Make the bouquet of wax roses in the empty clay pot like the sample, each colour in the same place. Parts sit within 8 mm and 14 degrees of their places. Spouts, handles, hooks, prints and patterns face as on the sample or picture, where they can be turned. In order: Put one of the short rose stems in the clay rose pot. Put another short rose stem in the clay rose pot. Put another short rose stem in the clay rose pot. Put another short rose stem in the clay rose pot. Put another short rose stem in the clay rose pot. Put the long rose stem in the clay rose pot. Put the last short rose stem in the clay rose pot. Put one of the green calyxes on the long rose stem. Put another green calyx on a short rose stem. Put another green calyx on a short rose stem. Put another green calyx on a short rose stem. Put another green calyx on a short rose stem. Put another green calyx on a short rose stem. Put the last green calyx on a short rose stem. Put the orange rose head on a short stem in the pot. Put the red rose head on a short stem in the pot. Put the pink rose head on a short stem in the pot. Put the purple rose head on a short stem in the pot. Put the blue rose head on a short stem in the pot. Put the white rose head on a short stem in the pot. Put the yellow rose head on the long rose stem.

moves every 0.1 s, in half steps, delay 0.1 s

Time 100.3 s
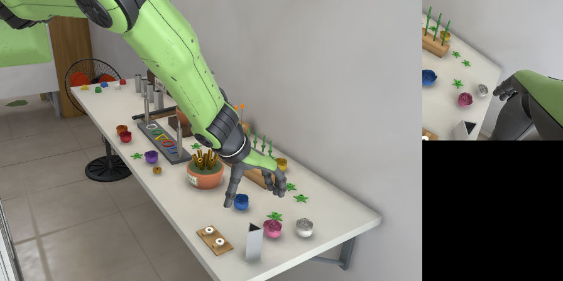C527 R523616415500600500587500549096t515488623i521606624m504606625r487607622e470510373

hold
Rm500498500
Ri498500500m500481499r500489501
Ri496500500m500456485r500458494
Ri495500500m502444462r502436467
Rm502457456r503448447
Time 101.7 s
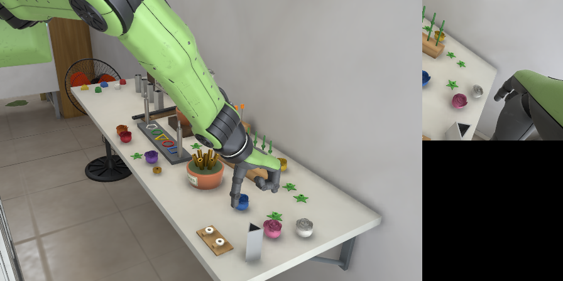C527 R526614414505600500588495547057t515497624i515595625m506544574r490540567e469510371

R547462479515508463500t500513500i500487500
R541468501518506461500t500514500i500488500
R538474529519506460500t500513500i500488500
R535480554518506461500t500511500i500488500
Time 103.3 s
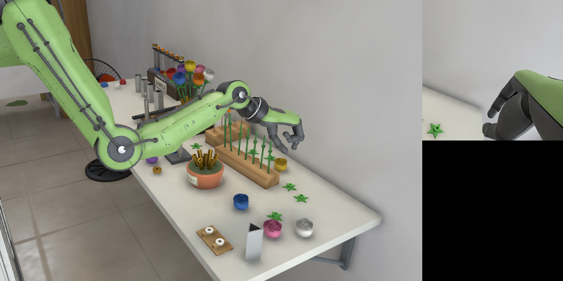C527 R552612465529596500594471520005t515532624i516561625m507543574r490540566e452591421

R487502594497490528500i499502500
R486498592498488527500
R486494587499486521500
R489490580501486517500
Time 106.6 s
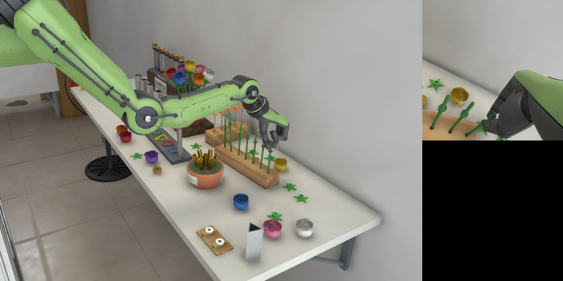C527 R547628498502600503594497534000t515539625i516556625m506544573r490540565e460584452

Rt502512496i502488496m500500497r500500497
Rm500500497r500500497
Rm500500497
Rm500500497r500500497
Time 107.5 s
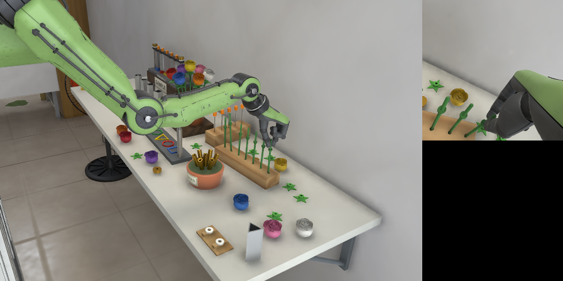C527 R547624498502600503594497534000t515540624i516555625m507544566r490541558e460584452

R499452498
R499460498
R500474500m500501499r500501499
hold
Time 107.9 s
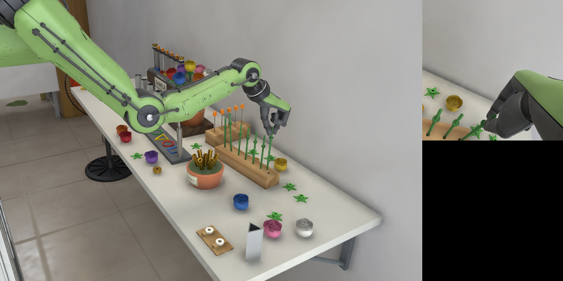C527 R547615497502600503594497533000t515540624i516555625m507544563r490542556e461583452

hold
R496496501
R484480499499500506500
R466464499497502512500
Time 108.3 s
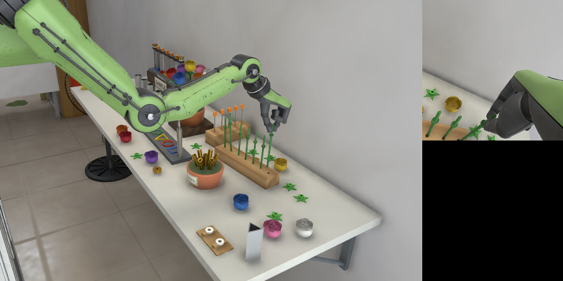C527 R546613498501600503594498534000t515540624i516555625m507545563r490543556e461583452

R441448503496502521500
R419444510495500526500
R410462522497498528500
R411488529501498527500
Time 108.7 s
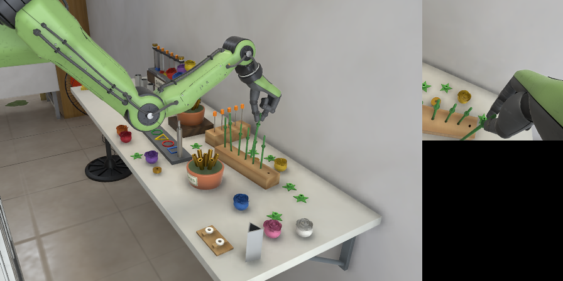C527 R532603498486599500594513533000t515540624i516555625m507545563r490543556e459583456

R430508524502498522500
R451516515499498516500
R475512507
R492504503t503512496i501489496
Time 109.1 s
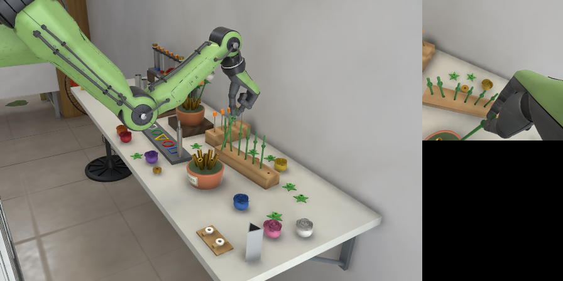C527 R518604503473596500590526534000t515540624i516555625m507545563r490543556e455585459

hold
hold
hold
R500504503
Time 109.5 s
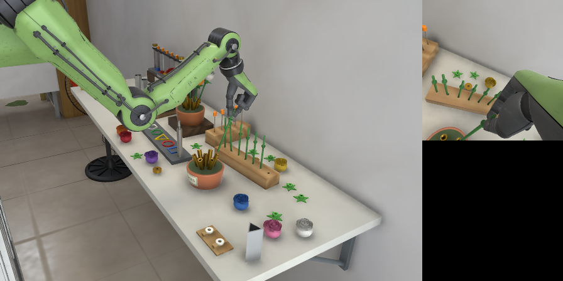C527 R518604503472596500590526534000t516540625i516555625m507545563r490543556e455585459

R502508506
R502510506498498501500
R501510504
R498510501
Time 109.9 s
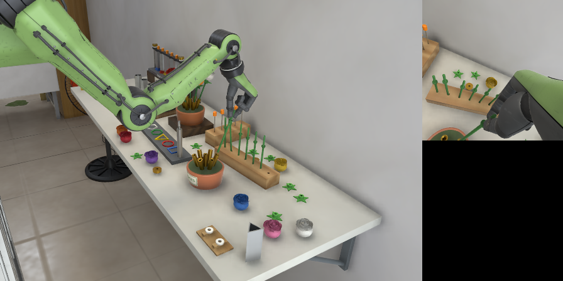C527 R518606503472596500590527535000t516540625i516555625m507545563r490543556e455585460

R497512500500500500500
R496510501
R496512501
R496512501
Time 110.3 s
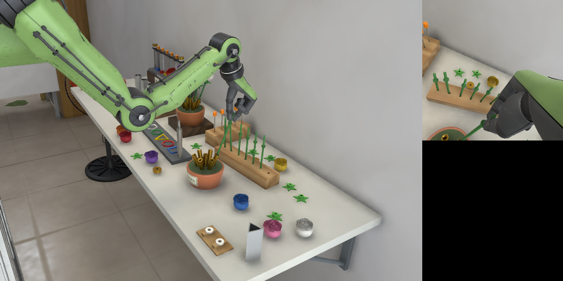C527 R518608504472596500590527535000t516540625i516555625m507545563r490543556e454586460

R496510501
R497510500
R496510498500498500500
R494512499
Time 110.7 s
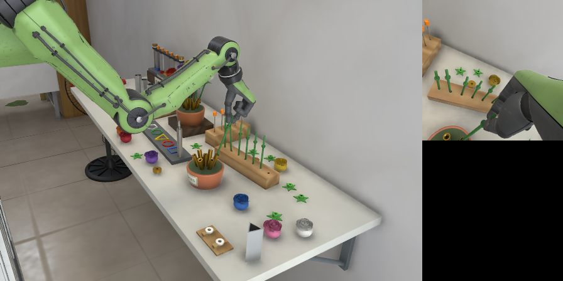C527 R517610504472596500590527535000t516540625i516555625m507545563r490543556e452587459

R496510501
R496510501
R496510501
R497512500
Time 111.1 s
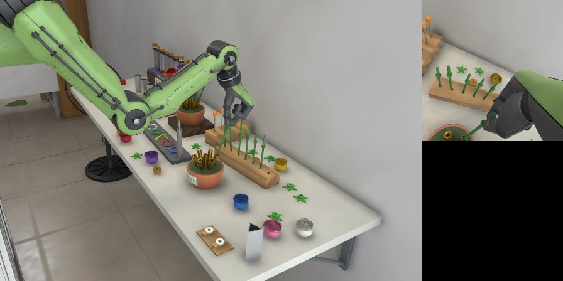C527 R516613504471596499589527536000t516540625i516555625m507545563r490543556e451587459

R497510500
R497510500
R496510501
R496508501
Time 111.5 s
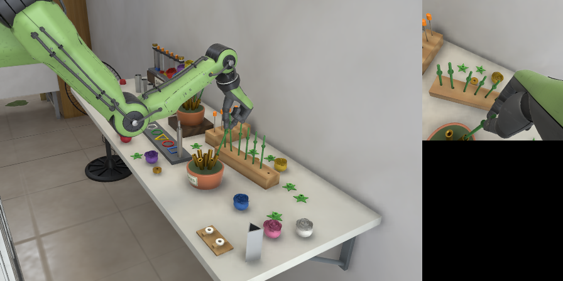C527 R516615503471596500589527536000t516540625i516555625m507545563r490543556e450588458

hold
R500500500
hold
Rt502511496i502490496
Rt501505499i501496499
Rt500499500i500501500
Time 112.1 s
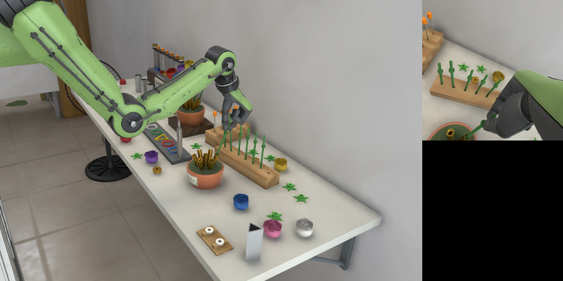C527 R515616504471596500589527536000t516540624i516555625m507545563r490543556e449589458

Rt500498500i500502500
Rt500497500i499503500
Rt500496500i499504500
Rt500495500i499504500m500500502r500499503
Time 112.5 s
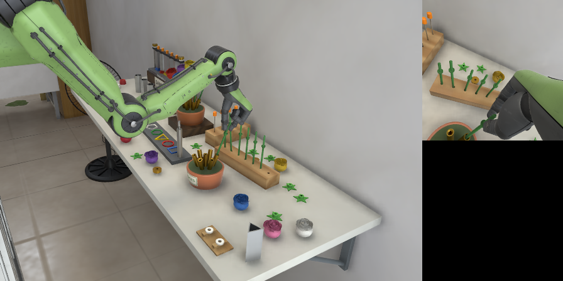C527 R515616503471596500589527536000t515537625i516558626m507545563r490543556e449589458

Rm500500504r500498506
Rm500499504r500497507
Rm500499507r500498506
Rm500500504r500499504
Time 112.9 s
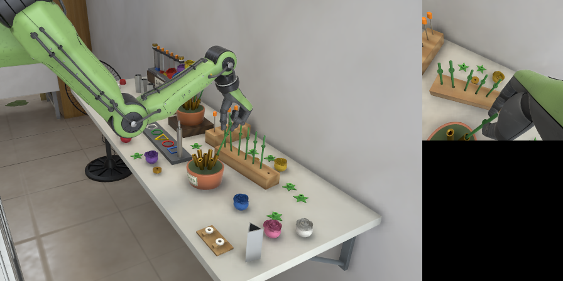C527 R515616503471596500589527536005t515533625i515562626m507545566r490541561e449589458

Rm499501504r500500503
Rm500500502
Rm500500502
Rm500500502
hold
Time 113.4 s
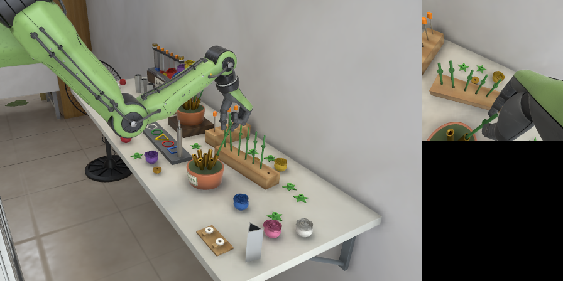C527 R515616503471596500589527536005t515533625i515562626m507544572r490540566e449589458

R503488500m500500502
R510470500t500499500i500501500
R521454501500500497500t500498500m500499501
R531450504499500496500
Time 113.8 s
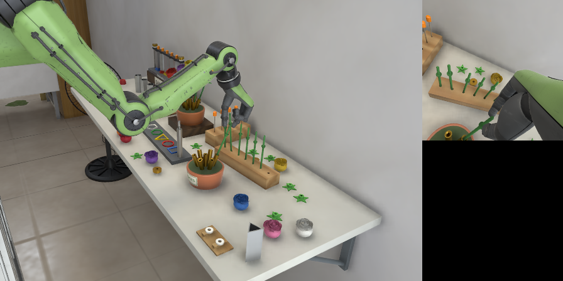C527 R517612503472596499589527536006t515532625i515562626m507544574r490540566e451588459

R552466505500496487500i500501500
R577488508502490476500
R585512508502486470500
R578528505502488470500
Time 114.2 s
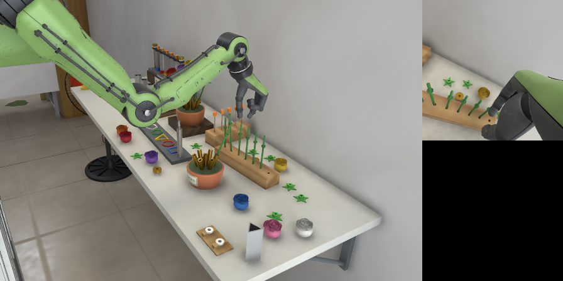C527 R530606505484599499590515540007t515531625i515563626m506543574r490540566e458583460

R561530503502492476500
R542524502502496483500
R524514502503500490500
hold
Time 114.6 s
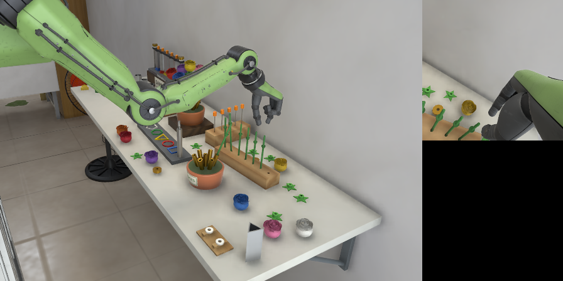C527 R542612506499600499589502545008t515531625i515563626m506543574r490540566e461581458

hold
R500502500
hold
hold
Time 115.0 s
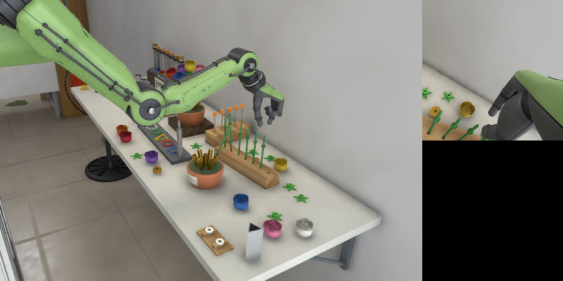C527 R543613506500600500590500544008t515531625i515563626m506543574r490540566e461581458

R502512503498498501500
R505530506497496502500
R506542508497498502500
R504550505498498504500
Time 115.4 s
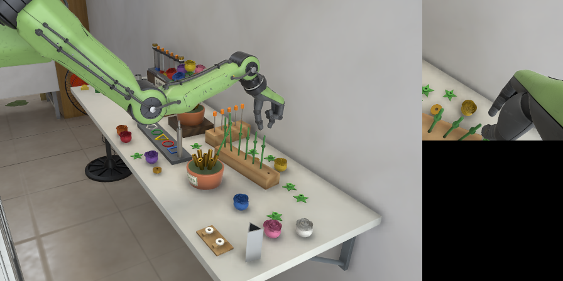C527 R544617507498600499589502546008t515531625i515563626m506543574r490540566e461580459

R501546502
R500536500
R499526498
R499522498
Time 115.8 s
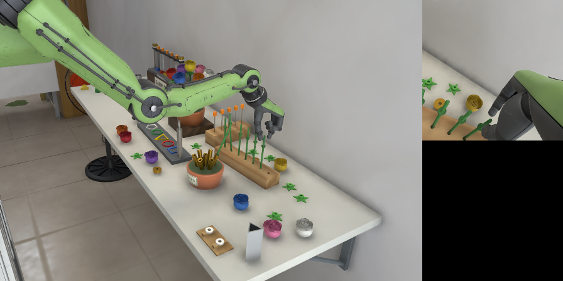C527 R544626507497600498589504546008t515531625i515563626m506543574r490540566e461580459

R499514498
hold
R500500500
Rt500506500i500495500
hold
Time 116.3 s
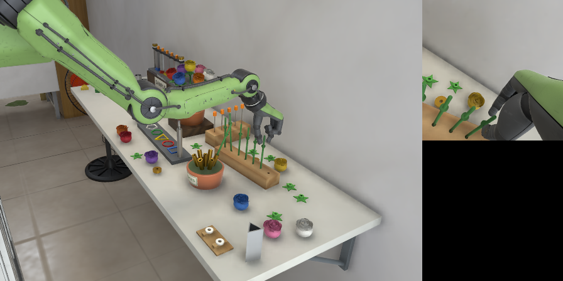C527 R544628507497600498589504546008t515531625i515563626m506543574r490540566e461580459

Rt500506500i501494500
R500500500t500506500i501494500
Rt500505500i501494500
Rt500505500i501494500
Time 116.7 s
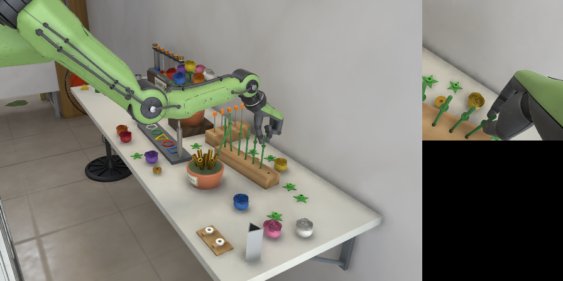C527 R544628507497600498589504546000t515538625i516556626m506543574r490540566e461580459

Rt500504498i500495498
Rt501509496i501491496m500500497r500501498
Rt502513495i502489495r500500497
Rt502515495i502492496m500500497
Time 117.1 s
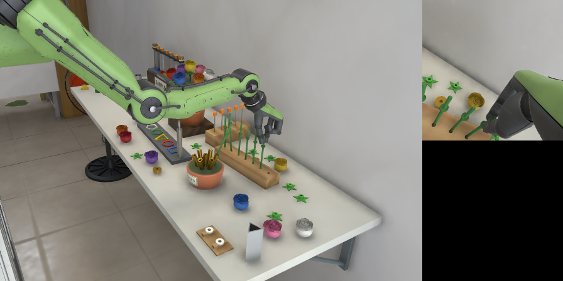C527 R544628507497600498589504546000t515536625i516552626m506543573r490541565e461580459

Rt501514495m500500497r500500497
Rt502514495i501493496m500500497r500500497
hold
Ri501489495m500500497r500501497
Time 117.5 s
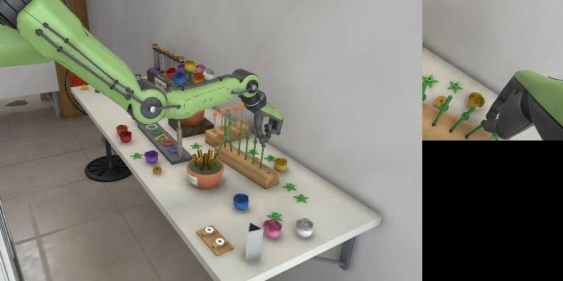C527 R544628507497600498589504546000t515540624i517555626m506543569r490540561e461580459

hold
R500494500
R500478500500500500500m500500497r500501497
R501462502
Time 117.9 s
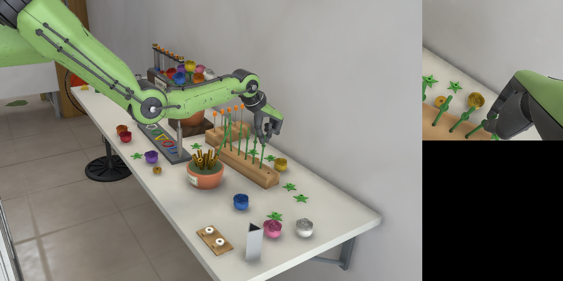C527 R544627507497600498589504546000t515540624i516555625m506544567r490541558e461580459

R501452502
R501448502m500501498r500501499
R501454502
R501468502
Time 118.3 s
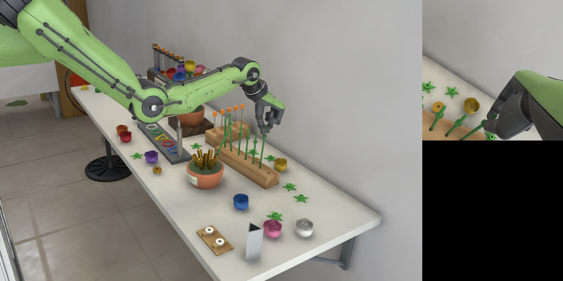C527 R544618507497600498589504546000t515540624i516555625m507544564r490542556e462579459

R501484502
hold
R500500500
hold
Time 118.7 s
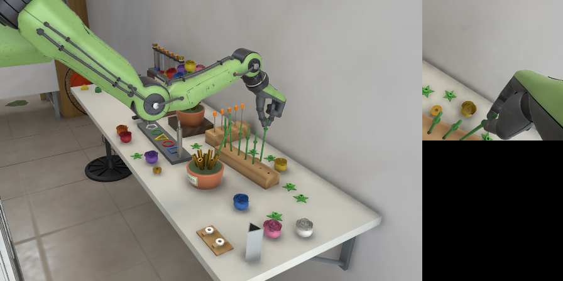C527 R544614507497600498589504546000t515540624i516555625m507545563r490543556e463578460

R496496495501502502500
R487484480501510504500
R472470461503520510500
R452456441507530512500
R432450429509538511500
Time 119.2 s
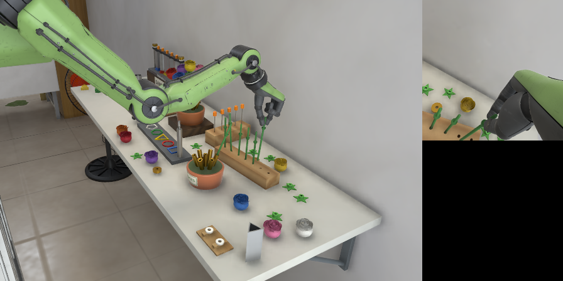C527 R541611503493600499592506540000t515540624i516555625m507545563r490543556e462580457

R413452428516542508500
R404464438519544505500
R402492455522538506500
R409516472519528508500
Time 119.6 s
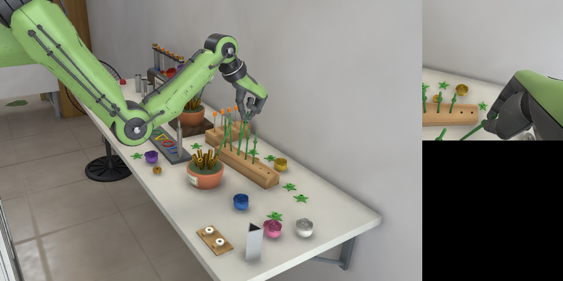C527 R522601488490598516599509508000t515540624i516555625m507545563r490543556e448593444

R432526484512518509500
R459524494506510508500
R482514499
R494504502500500503500
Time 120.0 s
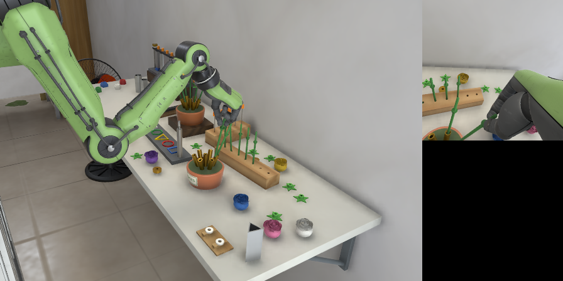C527 R509605485488596525599513497000t515540624i516555625m507545563r490543556e439597440

R498500501
hold
R500502500
R501506502
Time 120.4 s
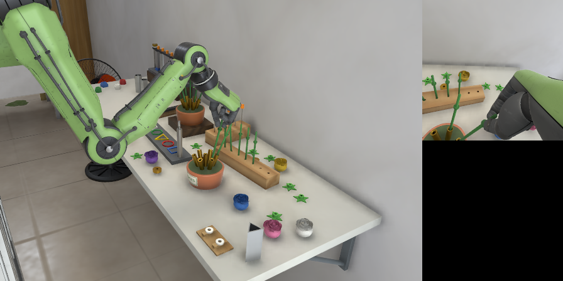C527 R509605485487596525599514497000t515540624i516555625m507545563r490543556e439597440

R501510502501502502500
R501510502
R500510503500500500500
R497510502500498500500
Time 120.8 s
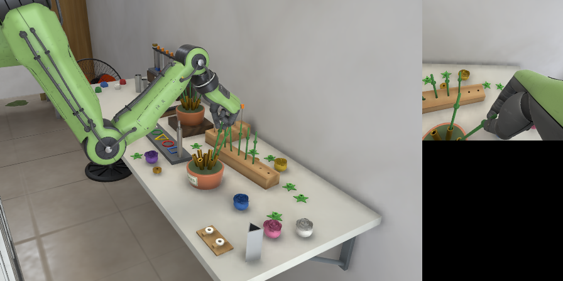C527 R509607485487596525599515496000t515540624i516555625m507545563r490543556e439598440

R497510502500498500500
R497510502
R498510504502498499500
R498510504
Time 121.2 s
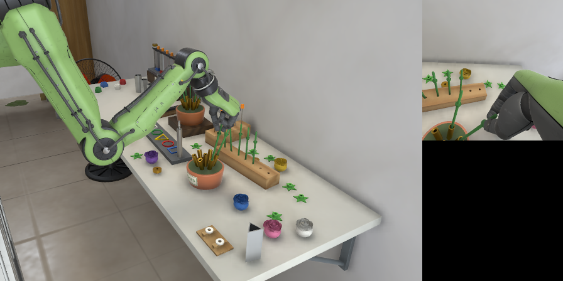C527 R508609486486596525599515498000t515540624i516555625m507545563r490543556e437598440

R500510503500498500500
R498510501500498500500
R497510502
R498510504502498499500
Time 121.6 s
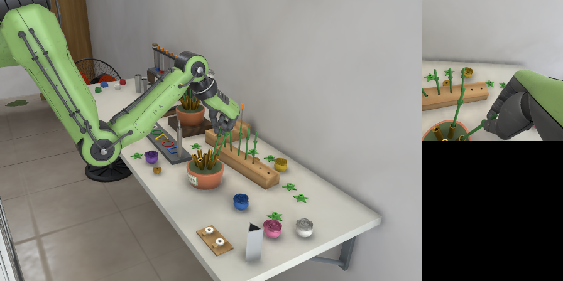C527 R508612487487596525599514499000t515540624i516555625m507545563r490543556e435599440

R498510504
R497510502500498500500
R497510502500498500500
R498510504500498500500
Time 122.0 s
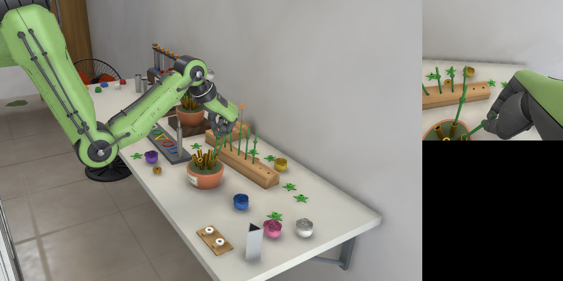C527 R507614487487596525599514500000t515540624i516555625m507545563r490543556e434599440

R498510504502498499500
R498510504
R497508502500498500500
R498504501
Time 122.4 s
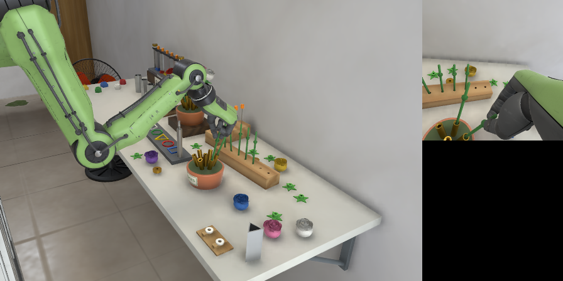C527 R507616488487596526599513502000t515540624i516555625m507545563r490543556e433600440

R500502500
hold
hold
Rt501507498i501492498
Rt500502500i500498500
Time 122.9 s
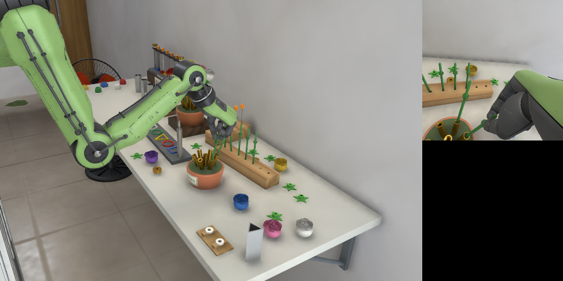C527 R507617488487596525599513502000t515540624i516555625m507545563r490543556e433600440

Rt500499500i500501500
Rt500498500i500502500
Rt500497499i500503499
Rt500496500i499503500
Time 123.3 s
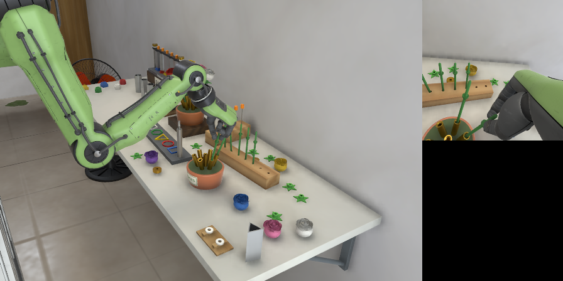C527 R507617488487596525599513502000t515538624i516557626m507545563r490543556e433600440

hold
Rt500497500m500501503r500498504
Rt500498500i500501500m500499504r500499505
Ri500501500m500499508r500499505
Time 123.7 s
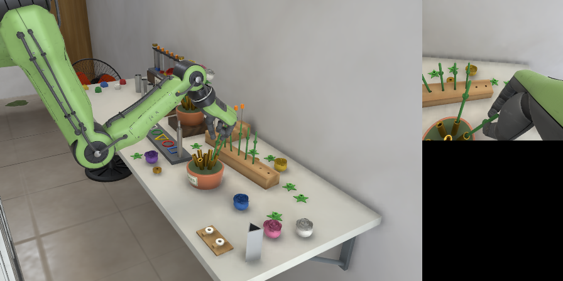C527 R507617488487596525599513502004t515534624i515560626m507545564r490542557e433600440

Rr500499506
Ri500501500m500501504r500499505
Rm500500502r500499504
R502494499m500500502
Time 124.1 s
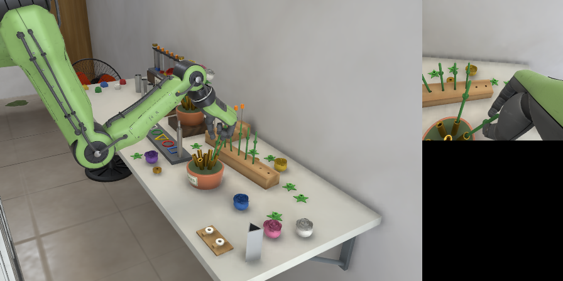C527 R507617488487596525599513502005t515533624i516561626m507544571r490541564e433600440

R505476494500504500500
R511456491498506501500t500497501i499502500m499500502r500500501
R522446496496502501500
R536448510492492499500t500498500m500500501
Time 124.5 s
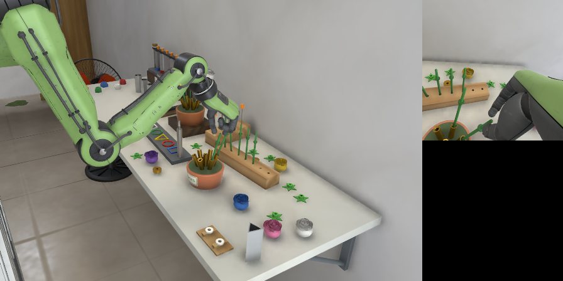C527 R509610487487596525599514500006t515532624i515562626m506544574r490540566e436599440

R562466540489476493500i500501500
R582486566489464489500
R587508579488456484500
R581522581488454481500
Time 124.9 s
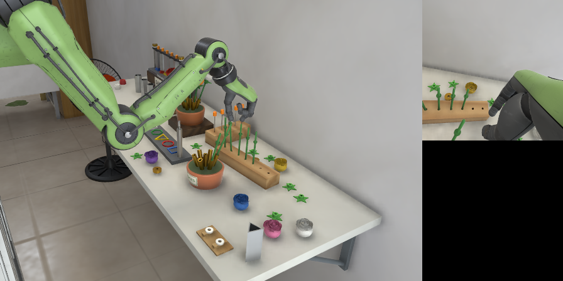C527 R523604496489598515598509518008t515531624i515563626m507544574r490540566e448592449

R566532575485454481500
R548534564486458483500
R531528547490468487500
R518518529493480491500
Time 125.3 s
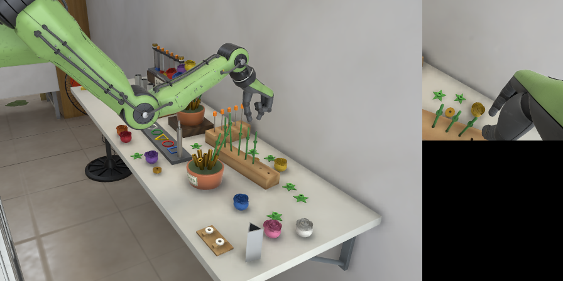C527 R536611512498600502587501549008t515531624i515563626m507544574r490540566e457583461

R507510515496490495500
hold
hold
R502518503500500503500
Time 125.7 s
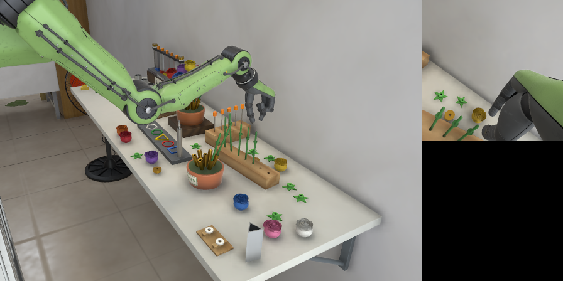C527 R537613513500600500585500553008t515531624i515563626m507544574r490540566e458582462

R505536506496500505500
R505548506
R504548505498500501500
R500542500
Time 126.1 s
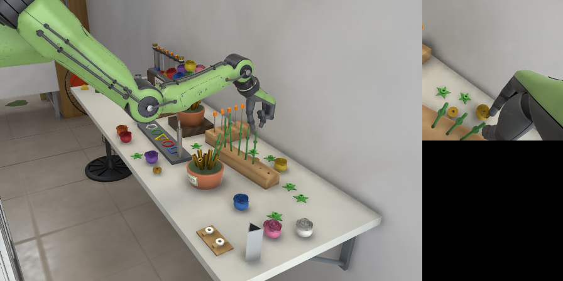C527 R538622514497600498584503554008t515531624i515563626m507544574r490540566e458581463

R499532498
R499526498
R500520500
R500512500
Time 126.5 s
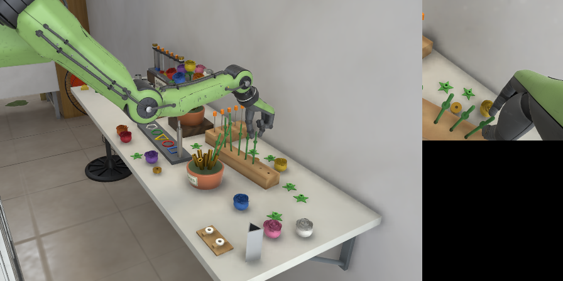C527 R538627514497600498584503554008t515531624i515563626m507544574r490540566e458581462

hold
hold
Rt500504500i500495500
Ri500494500
Rt500504500i501494500
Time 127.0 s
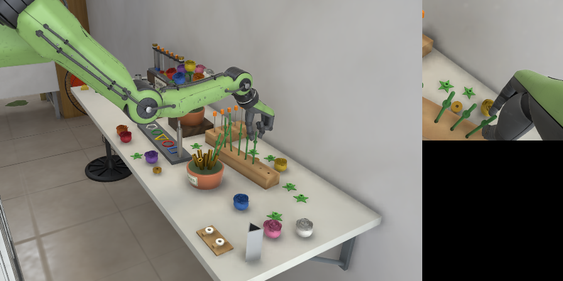C527 R538628514497600498584503554005t515532624i515561626m507544574r490540566e458581462

Rt500504500i501494500
Rt500504500i501494500
Rt500504500i501494499
Rt500501500i500496499
